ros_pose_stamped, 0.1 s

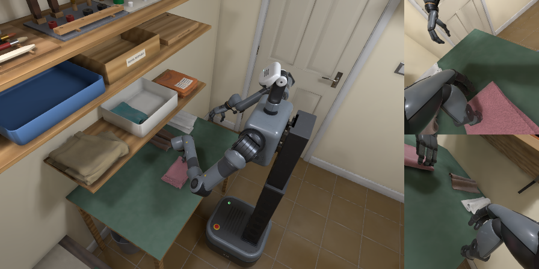R 439 -344 100, 5 2 -100, 89 45 5, 48, tips 17 14 124, 27 79 125, 6 79 124, -15 79 121. L 463 59 55, 1 13 -99, 4 99 13, 48, tips 17 -14 124, 26 -79 125, 6 -79 125, -15 -79 121. Base. Camera -58 998 1365, 29 -64 -71, -88 -47 7
right_pose: {position: {x: 0.4390, y: -0.3440, z: 0.0996}, orientation: {x: 0.523, y: 0.852, z: 0.020, w: 0.018}}
right_gripper: {position: 0.0484}
right_thumb: {thumb_x: 0.0167, thumb_y: 0.0144, thumb_z: 0.1236}
right_index: {index_x: 0.0265, index_y: 0.0794, index_z: 0.1246}
right_middle: {middle_x: 0.0056, middle_y: 0.0793, middle_z: 0.1244}
right_ring: {ring_x: -0.0155, ring_y: 0.0793, ring_z: 0.1209}
left_pose: {position: {x: 0.4632, y: 0.0589, z: 0.0551}, orientation: {x: 0.022, y: 0.997, z: 0.067, w: 0.003}}
left_gripper: {position: 0.0484}
left_thumb: {thumb_x: 0.0166, thumb_y: -0.0143, thumb_z: 0.1237}
left_index: {index_x: 0.0265, index_y: -0.0791, index_z: 0.1246}
left_middle: {middle_x: 0.0056, middle_y: -0.0794, middle_z: 0.1246}
left_ring: {ring_x: -0.0155, ring_y: -0.0793, ring_z: 0.1210}
base: {forward: 0.0000, left: 0.0000, turn_left: 0.000}

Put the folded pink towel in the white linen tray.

right_pose: {position: {x: 0.4389, y: -0.3440, z: 0.0999}, orientation: {x: 0.523, y: 0.852, z: 0.020, w: 0.018}}
right_thumb: {thumb_x: 0.0166, thumb_y: 0.0145, thumb_z: 0.1236}
right_index: {index_x: 0.0262, index_y: 0.0794, index_z: 0.1247}
right_middle: {middle_x: 0.0056, middle_y: 0.0794, middle_z: 0.1241}
right_ring: {ring_x: -0.0150, ring_y: 0.0788, ring_z: 0.1214}
left_pose: {position: {x: 0.4624, y: 0.0591, z: 0.0480}, orientation: {x: 0.022, y: 0.998, z: 0.067, w: 0.004}}
left_thumb: {thumb_x: 0.0167, thumb_y: -0.0143, thumb_z: 0.1237}
left_index: {index_x: 0.0269, index_y: -0.0790, index_z: 0.1246}
left_middle: {middle_x: 0.0056, middle_y: -0.0794, middle_z: 0.1245}
left_ring: {ring_x: -0.0159, ring_y: -0.0795, ring_z: 0.1211}
